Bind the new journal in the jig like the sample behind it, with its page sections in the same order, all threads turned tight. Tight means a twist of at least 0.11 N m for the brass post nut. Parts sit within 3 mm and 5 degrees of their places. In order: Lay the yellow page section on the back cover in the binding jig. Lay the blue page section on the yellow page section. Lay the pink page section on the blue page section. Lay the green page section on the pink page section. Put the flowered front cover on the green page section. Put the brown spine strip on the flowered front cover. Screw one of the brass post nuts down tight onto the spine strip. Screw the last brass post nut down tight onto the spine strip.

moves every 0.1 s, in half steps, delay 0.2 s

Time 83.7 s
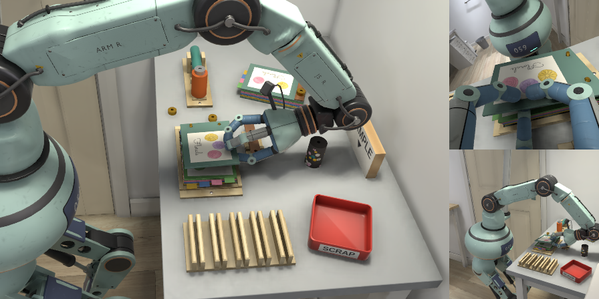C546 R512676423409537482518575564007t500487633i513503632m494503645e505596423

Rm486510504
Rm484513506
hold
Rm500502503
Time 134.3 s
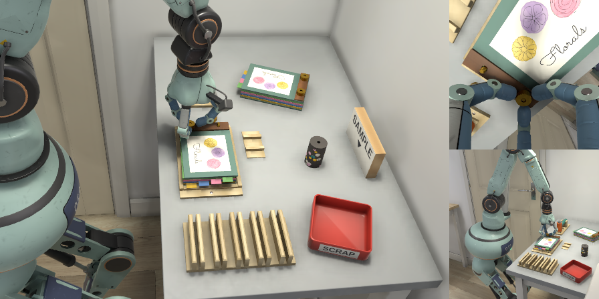C546 R493680442500600499405499468023t500480632i517510632m483510632e456542421

R500500500500502500500t500505500i496498500m504498500
R500502500500506500500
R500502500500508500500i496498500m504498500
R498500501500510500500t500498500i496497500m504498500
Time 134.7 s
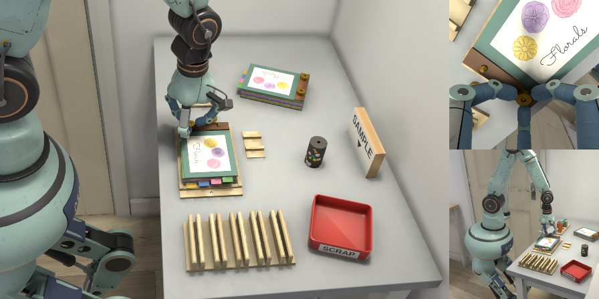C546 R493680442500600499405499468019t500483632i515509632m484509632e456542421

R498500501500520500500t500502498i496497497m504497497
R500502500500554500500t500511493i486492489m514492489
R502502499500590500500t500515491i482490484m517490485
R500500500499606498500t500514491i481490484m517489485
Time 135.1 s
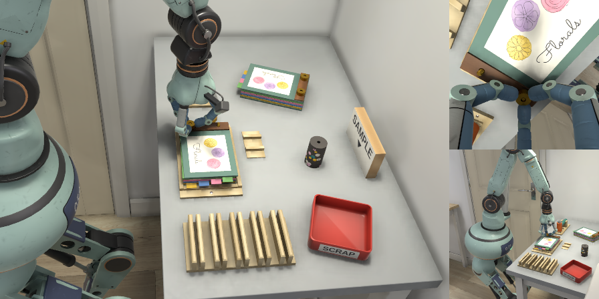C546 R493680442499600500402499483015t500483632i513507632m487508632e456542421

R500500500499608498500t500515489i479489481m520487482
R500500500498608501500t500517487i478487478m522486479
R500500500498610501500t500518487i477487478m523486478
R500500500500608500500i477487477
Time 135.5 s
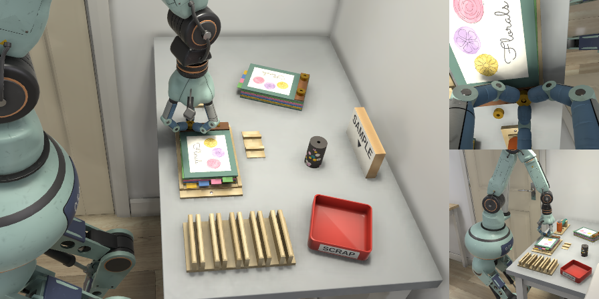C546 R493681442500600500419500558013t500485631i512507632m487508631e457542421

R499500498499608498500
R499500498497610499500
R500500500498608501500
R499500498500608500500
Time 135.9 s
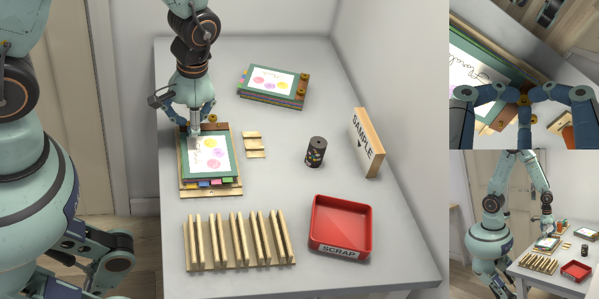C546 R493681442500600500488500599013t500485631i512507632m487508632e457542421

R499500498500608500500
R499500498500610500500
R499500498498610501500
R497502499498610501500
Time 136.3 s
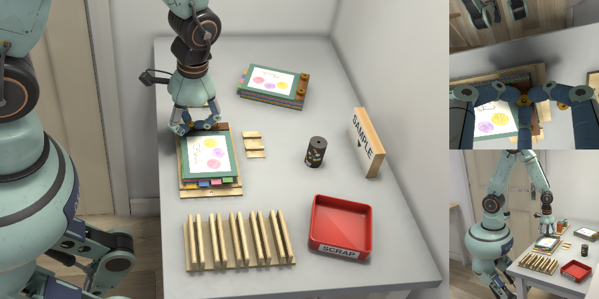C546 R493681442500600500565500576013t500486631i513507632m488508632e457542421

R498502501499610498500
R497502499499610498500m522484477
R497502499500602500500
R497502499498564501500
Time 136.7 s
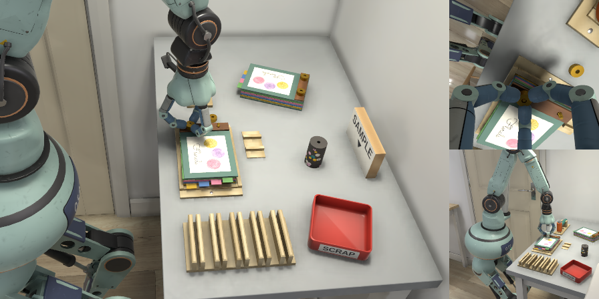C546 R493681442500600500600500503013t500486631i513507632m488508632e457542421

hold
hold
hold
R497498499t500509494i486492490m512491490
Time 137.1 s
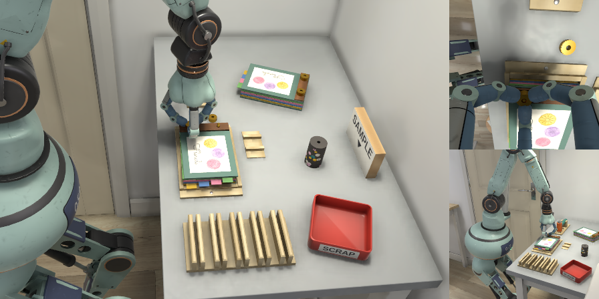C546 R493681441500600500594500466013t500486631i513507632m488508632e457542421

R497496499t500501500i499500500m501500500
Rt500498500i502501500m498501500
Rt500496500i503502500m496502500
Rt500495499i503502499
Rt500497500
hold
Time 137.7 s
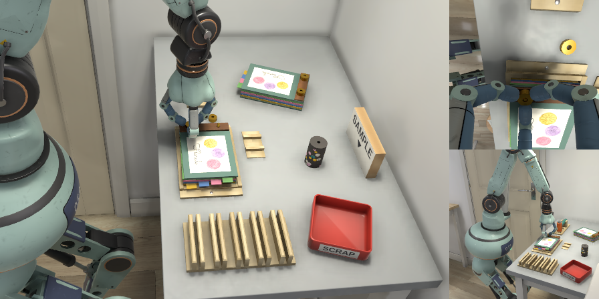C546 R493680441500600499594500466018t500484632i515509633m486510632e456542421

Rt500499500m498500500
Rt500499501i501500501
Rm498500501
Rt500505501i496498501m503498501
R501502502
R501504502t500505500i495498500m504497500
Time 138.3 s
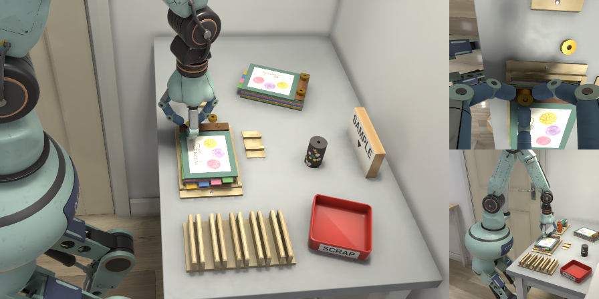C546 R493680441500600499594500466025t500480632i518510633m482510632e456542421

Rt500504500i495497500m505497500
Rt500499500i499499500m501499500
Rt500506495i490494492m511494492
R498504501500506500500t500514488i481489482m520489482
R498502501500536500500t500519485i475486475m525486475
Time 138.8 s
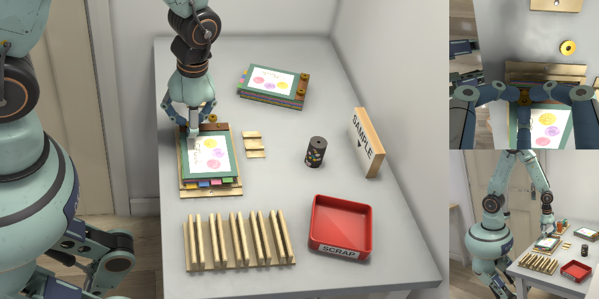C546 R493680442500600499594500466015t500485633i514508633m486508634e456542421

R498500501500566500500i476486477m524486477
R498500501500580500500t500517487
R498500501500576500500
R498500501500550500500i475487477
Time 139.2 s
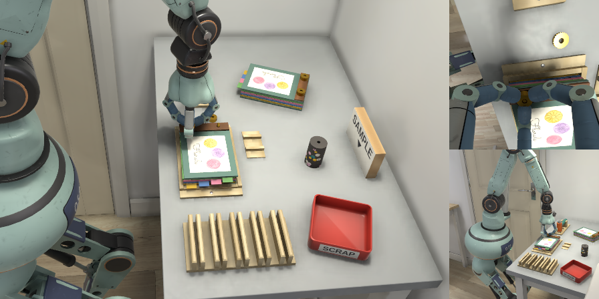C546 R493681442500600500582500443013t500486631i513507632m487508632e457542421

hold
hold
hold
R498498501t500509494i485493490m513491490
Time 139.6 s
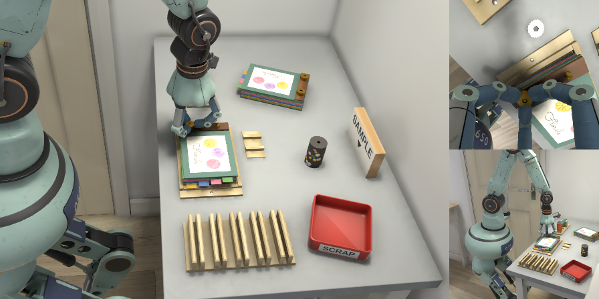C546 R493681442500600500556500417013t500486631i514507632m488509632e457542421

R498494501t500499500i499500500m501500500
Rt500498500i502501500m498501500
Rt500496500i503502500m496502500
Rt500496499i503502499m496502499
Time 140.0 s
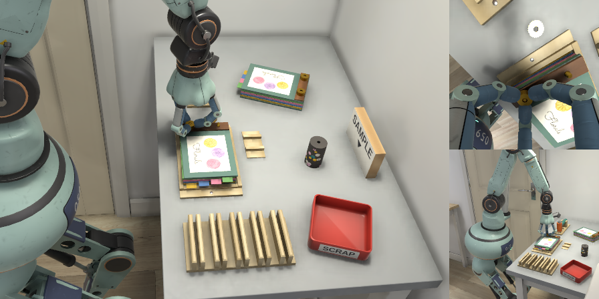C546 R493680442500600500556500417015t500485632i515507633m487509633e456542421

hold
Rt500498500
Rt500498501i501501500m499500500
hold
Rt500499501m499499501
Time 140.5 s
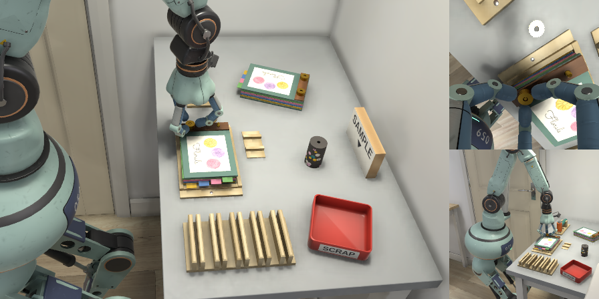C546 R493680442500600500556500417025t500480632i518509632m483511632e456542421

Rt500505501i496499501m503497501
R502504499i496499500
R503506501t500505500i495498500m504497500
R501504502t500504500i495497500m505497500
Rt500499500m501500500
Rt500503497i495497496m506497496
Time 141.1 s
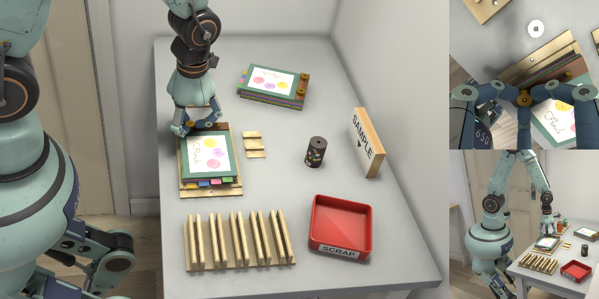C546 R493680442500600500556500417017t500484633i515509633m485508633e457542421

R500504500498506501500t500511491i485492487m516491487
R498502501498536501500t500518486i478487478m523486477
R498500501500566500500t500518486i476487477m524485476
R500500500500580500500
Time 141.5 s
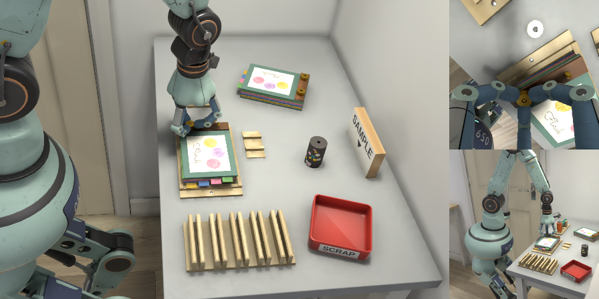C546 R493681442500600500554500416014t500485632i513507632m487508632e457542421

R501500502500578500500m522483477
R501500502499548498500i474491477m521482477
R501500502500518500500i473491477
hold
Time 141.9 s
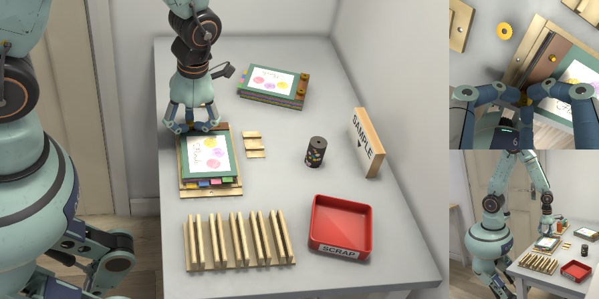C546 R493681442499600500504500400014t500486631i515504631m489510632e457542421

hold
R498496501t500514490i478493484m516484484
R498494501t500505497i492497496m506494496
Rt500499500i501500500m499500500
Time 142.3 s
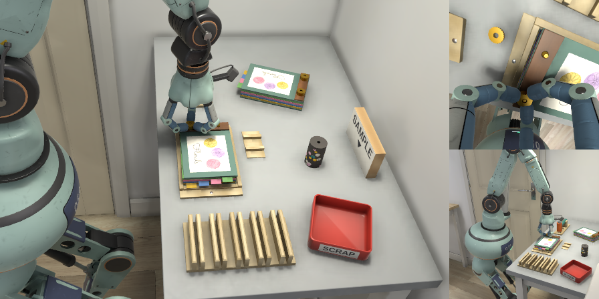C546 R493681442500600500496500400014t500486631i515504631m489510632e457542421

R501496502t500496500i502501500m497502500
R501494502t500494500i504503500m496503500
R500490500500498500500t500492500i505506499m492502499
R501480502500490500500i504506500m493501500
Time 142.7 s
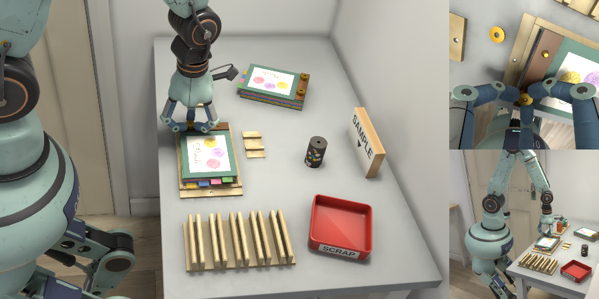C546 R493680442499600500496500400017t500484632i517505633m488511633e456542421

R502470504500476500500i502504500m495500500
R507468510500450500500i500502501m498499501
R512472514500426500500t500500501
R516482521500414500500
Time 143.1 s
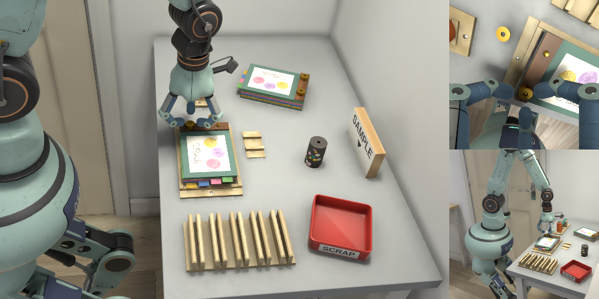C546 R494676443500600500505500400031t500477632i521511632m481513632e453540419

R519490526500412500500
R520496528501410502500
R522498532501408502500
R522500532500410500500
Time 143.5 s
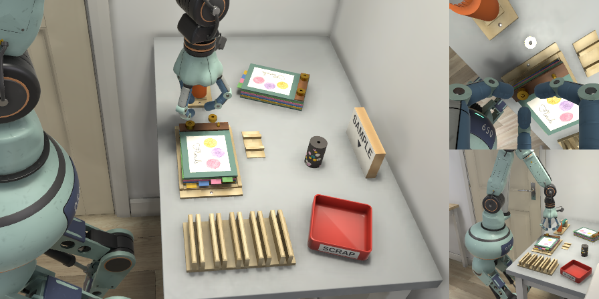C546 R497671447500600499562500421031t500476633i521512633m480512633e452540420

R522502532502408499500
R520508528503410501500
R518512524501412502500
R513518520500418500500
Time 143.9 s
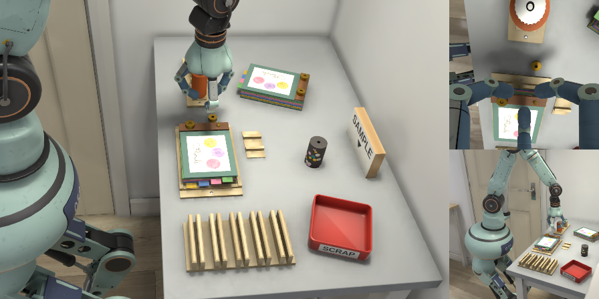C546 R502671454500600499598500480031t500477633i521512633m480512633e455542423

R510520515502428499500
R507516510502448499500
R505510504500470500500
R501504502500486500500
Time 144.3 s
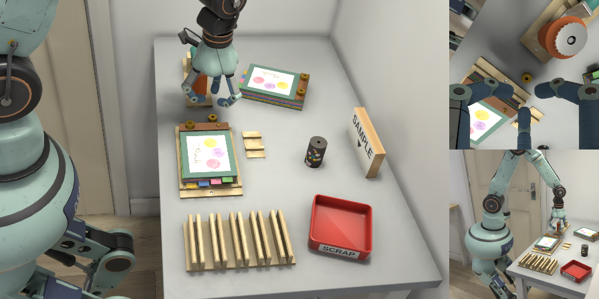C546 R505675458500600500592500540031t500477633i521512633m480512633e460545427

hold
R500500500
R500500500500500500500
R500502500i499500500
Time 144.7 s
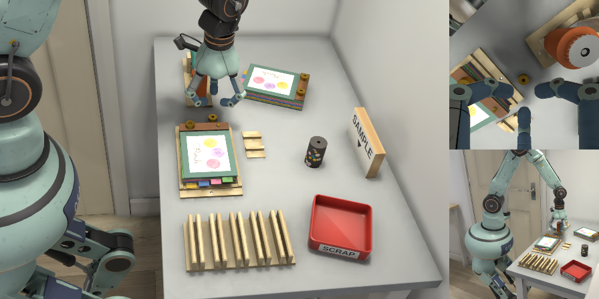C546 R505676459500600500585500553031t500477633i521512633m480512633e461546428

R498508501t500503498i496498498m504497498
R498514501500498500500t500501500i499500500m501499500
R497526499t500503499i496498498m504497498
R497536499501496502500t500500501i500500501m499500501
R500540500
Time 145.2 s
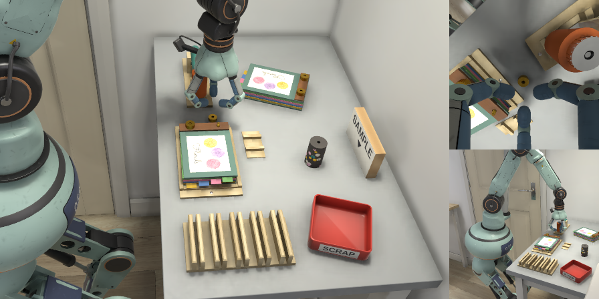C546 R505678459500600500585500553027t500478632i518511632m482510632e462546428

R500538500
R500530500
R500522500
R500514500
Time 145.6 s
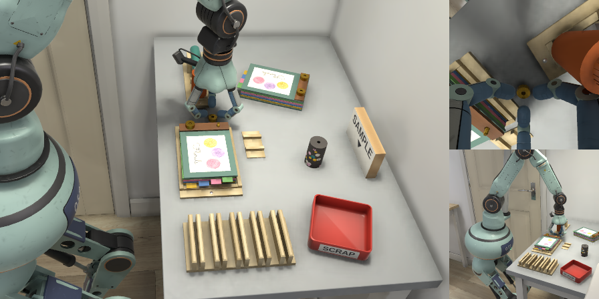C546 R505686459499600500584501555026t500478633i518511633m481510633e467550431

R500508500
hold
Ri501501500
hold
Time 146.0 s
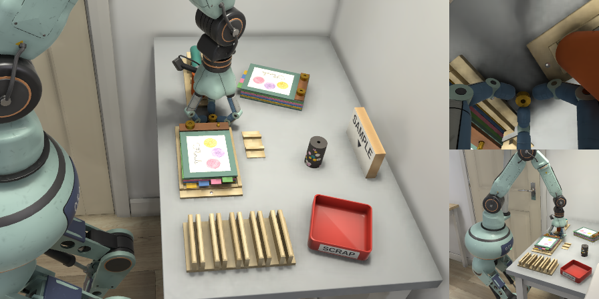C546 R505689459499600500584500555026t500478633i518510632m481510633e469552432

hold
R499504498t500505500i497498501m505498500
hold
R501504497t500505500i497498501m505498500
Rt500504500i496498500m505497500
Rt500504500i495498500m505497500
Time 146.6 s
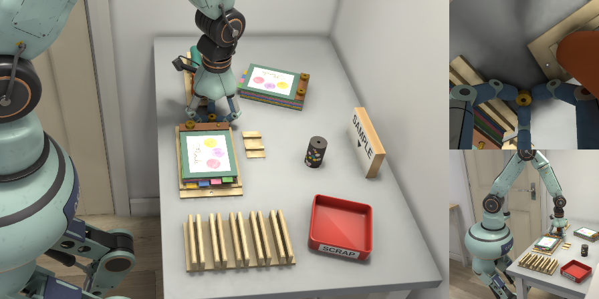C546 R505689459499600501584500555020t500483633i517510633m485509633e469552432

Rt500499500m500500499
R499506498t500500499i499500499m501499499
Rt500503498i496498497m504497497
Rt500505497m506496496
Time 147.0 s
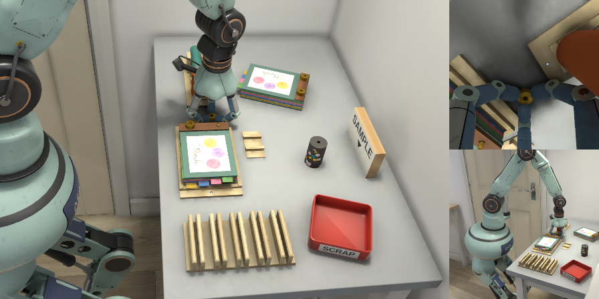C546 R505689459500600501583500555017t500484633i516509634m487508633e469552432

Rt500504498i495497498
Rm505497497
hold
R499504498
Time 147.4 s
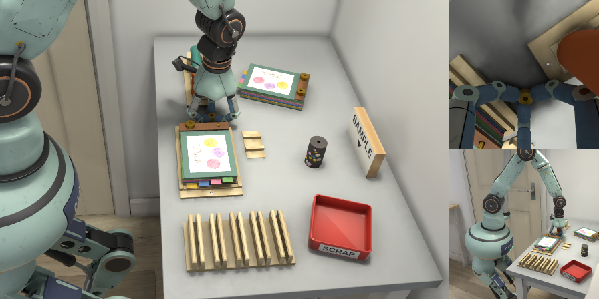C546 R505689459500600501583500555014t500486632i515509632m488507632e469552432

R499502498
R499498498
R500490500
R500482500
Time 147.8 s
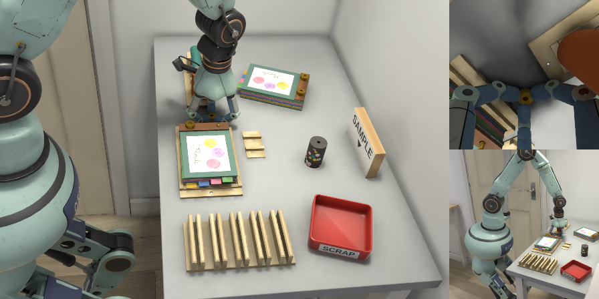C546 R505689459499600501584500555014t500486632i515508632m488507632e469552432

R500468500
R500458500500498500500
R501456497500486500500
R502460495500470500500
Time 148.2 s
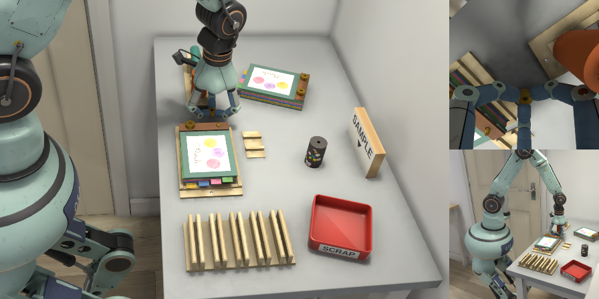C546 R505684459499600500583500555014t500486632i515508633m488507632e467550431

R502470492500444500500
R502480487500420500500
R503486485500408500500
R503490485500404500500
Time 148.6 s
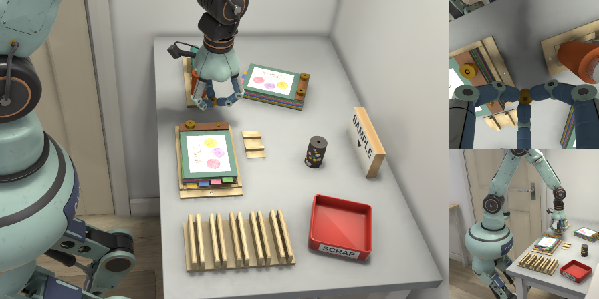C546 R505676457500600500561500579014t500486632i515508633m488507632e461546427

R503492485500404500500
R503490485500402500500
R503492485501402502500
R502494483501402502500
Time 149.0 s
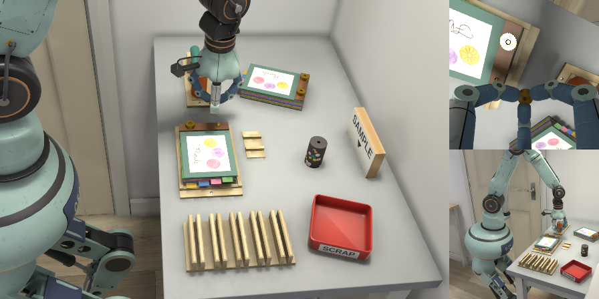C546 R506674454500600500493500600014t500486632i515508633m488507632e459544425

R504498482500404500500
R504500482500400500500
R502500483500402500500
R502500483502402499500
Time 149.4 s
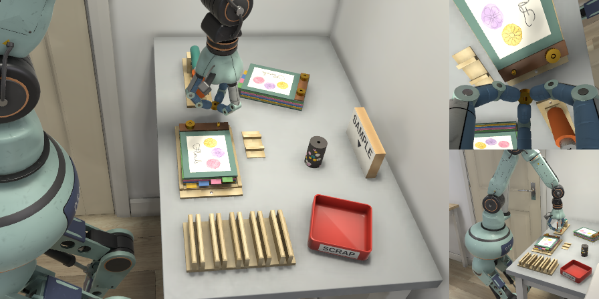C546 R507673450500600500427500568014t500486632i515508633m488507632e459543423

R505502484502408499500
R504502486500420500500
R503500489500440500500
R501500493500462500500
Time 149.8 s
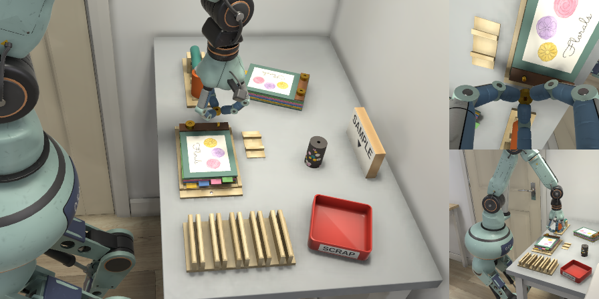C546 R507673446500600500401500512014t500486632i515508633m488507632e458543422

R501500497500482500500i496497497m504497498
hold
R500500500
hold
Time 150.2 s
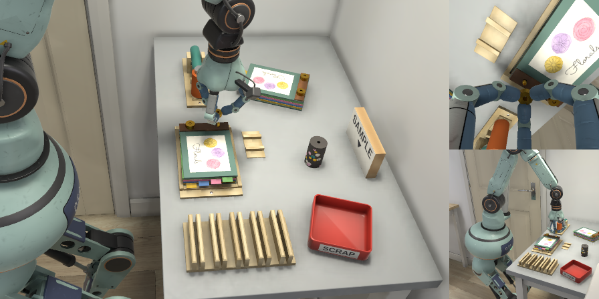C546 R508673445500600500402500479014t500485632i515508633m488507633e458543421

hold
R502504499
R504512498
R503518496
